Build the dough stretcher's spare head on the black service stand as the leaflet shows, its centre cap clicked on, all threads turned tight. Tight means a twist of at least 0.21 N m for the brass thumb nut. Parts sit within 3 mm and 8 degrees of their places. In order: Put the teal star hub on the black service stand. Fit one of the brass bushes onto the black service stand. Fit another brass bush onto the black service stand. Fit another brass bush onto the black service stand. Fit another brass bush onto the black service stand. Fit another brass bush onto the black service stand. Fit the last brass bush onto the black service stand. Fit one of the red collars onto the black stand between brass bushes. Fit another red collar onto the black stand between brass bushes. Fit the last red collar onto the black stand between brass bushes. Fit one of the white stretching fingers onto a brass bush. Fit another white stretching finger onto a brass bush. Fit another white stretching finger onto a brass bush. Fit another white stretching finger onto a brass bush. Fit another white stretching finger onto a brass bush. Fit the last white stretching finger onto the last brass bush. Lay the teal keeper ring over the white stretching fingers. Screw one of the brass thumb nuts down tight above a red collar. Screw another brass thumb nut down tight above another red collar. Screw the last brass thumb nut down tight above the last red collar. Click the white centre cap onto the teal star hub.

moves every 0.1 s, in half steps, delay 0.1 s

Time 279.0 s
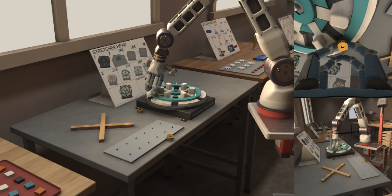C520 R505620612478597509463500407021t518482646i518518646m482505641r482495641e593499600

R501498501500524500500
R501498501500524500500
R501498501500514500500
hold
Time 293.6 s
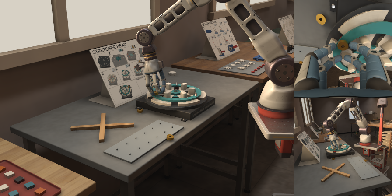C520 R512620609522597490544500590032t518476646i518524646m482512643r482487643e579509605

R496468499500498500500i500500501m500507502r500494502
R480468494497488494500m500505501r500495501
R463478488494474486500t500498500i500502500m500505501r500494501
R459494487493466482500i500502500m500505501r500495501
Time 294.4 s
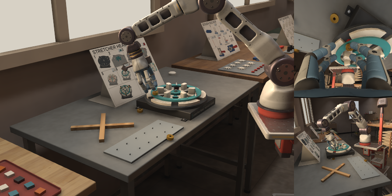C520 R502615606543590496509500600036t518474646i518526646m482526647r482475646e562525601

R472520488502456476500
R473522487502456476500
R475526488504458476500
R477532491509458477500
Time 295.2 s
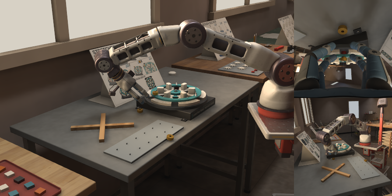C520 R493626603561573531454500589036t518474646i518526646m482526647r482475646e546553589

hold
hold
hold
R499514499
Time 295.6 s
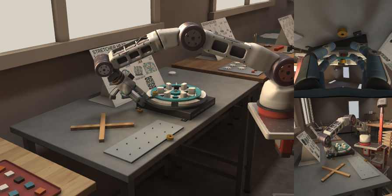C520 R493628603561572534452499588036t518474646i518526646m482526647r482475646e545554589

R497528497
R496534499
R497530500499500501500
R500526500
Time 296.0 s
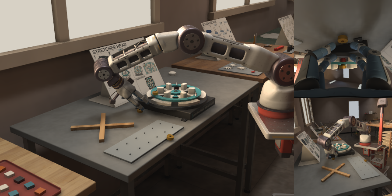C520 R493634603561572534452500588036t518474646i518526646m482526647r482475646e544558588

R503518500
hold
R501502501
Rt500501500i500499500m500498500r500501500
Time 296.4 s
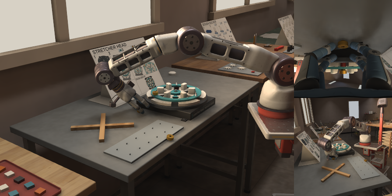C520 R493637603560572533452500588036t518474646i518526646m482526647r482475646e544558589

Rt500504500i500495500m500495500r500505500
Rt500507500m500495500
Rt500504501i500495500m500495500r500505500
Rt500504500i500495500m500495500r500505500
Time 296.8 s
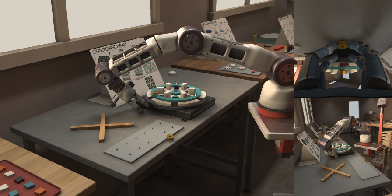C520 R493637603560572533452500588026t518480646i518521647m482521647r482479646e544558589

Rt500499500i500498500m500495500r500505500
Rt500506498i500492497m500492497r500507498
Rt500513495i500483493m500484493r500515493
R500498500t500518493i500476490m500479490r500520490
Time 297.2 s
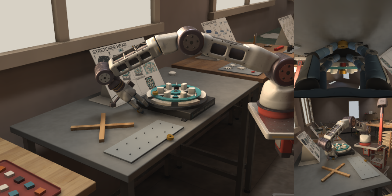C520 R493637603560572533452500588023t518481646i518519646m482511644r482489644e544558589

R499494499m500485493
R499490499t500518493i500475489m500489495r500511495
R499484499i500475490r500511496
R497478500
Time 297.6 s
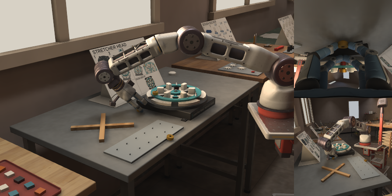C520 R493635603560572533452500588021t518482646i518519646m482505641r482494641e544558588

R497476500
R500478500
R500486500
hold
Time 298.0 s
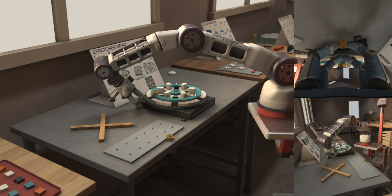C520 R492630603560572533452500588021t518482646i518519646m482506642r482494642e545556589

hold
hold
R500480500
R504456499500498500500
R520434500500496500500
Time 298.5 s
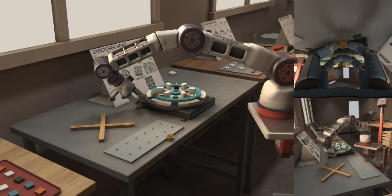C520 R492629603561572533452500588021t518482646i518519646m482506642r482494642e545555589

R542424500500494497500
R575430502499494499500
R600452502500492500500
R615468505500492500500
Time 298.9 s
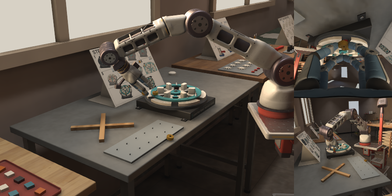C520 R502614603560572536448500586021t518482646i518519646m482506642r482494642e554537588

R619480504500492497500
R620486503500492497500
R617488503500490500500
R613488504500492500500
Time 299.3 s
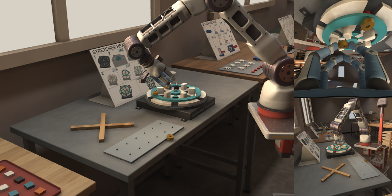C520 R530608605557571540442501581021t518482646i518519646m482506642r482494642e577510588

R603490502499494499500
R586496502499496499500
R569500502500496500500
R547506502
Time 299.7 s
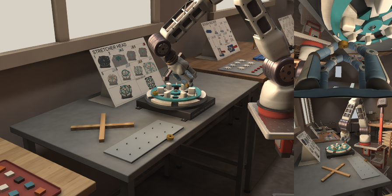C520 R551607606555572543438501578021t518482646i518519646m482506642r482494642e591500588

R525510500
R510510502
R503504500
hold
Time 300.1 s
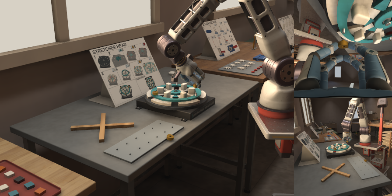C520 R557608606555572543437501578021t518482646i518519646m482506642r482494642e593499588

hold
hold
R503502503501500499500
R503504506503500500500
R501508504
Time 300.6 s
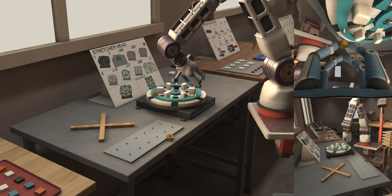C520 R557609607555571544437500578021t518482646i518519646m482506642r482494642e592500588

R501510501
R500512500
R500510500
R500510500
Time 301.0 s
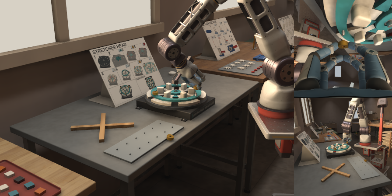C520 R557611607555571544437500578021t518482646i518519646m482506642r482494642e591500588

R500510500
R500510500
R500510500
R500510500
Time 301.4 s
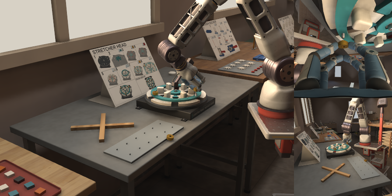C520 R557613607555571544437500578021t518482646i518519646m482506642r482494642e590501588

R500510500
R500510500
R500512500
R500510500
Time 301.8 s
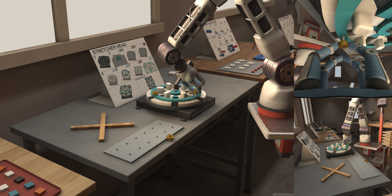C520 R557616607555571544437500578021t518482646i518519646m482506642r482494642e588502588

R500510500
hold
hold
hold
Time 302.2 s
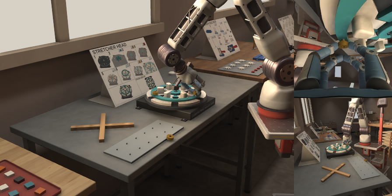C520 R557617607555571544437500578021t518482646i518520646m482506642r482494642e587503588

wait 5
Rt500511496i500482494m500493497r500507497
Rt500503499i500496499m500498499r500502499
Rt500499500i500501500m500501500r500499500
hold
Rt500499500r500499500
Ri500501500m500501500r500499500
Rt500496500i500503500m500503500r500497500
Rt500494500i500505500m500510502r500490502
Rt500496500i500503500m500513503r500487503
Rt500499500i500501500m500511503r500489503
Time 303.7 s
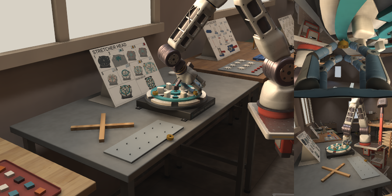C520 R557617607555571544437500578034t518476646i518525647m482513643r482487644e587503588

R500498500497494503500t500501500i500498500m500508502r500493502
R501492504489476514500r500496501
R504486507479454521500i500499500
R503482509473430521500
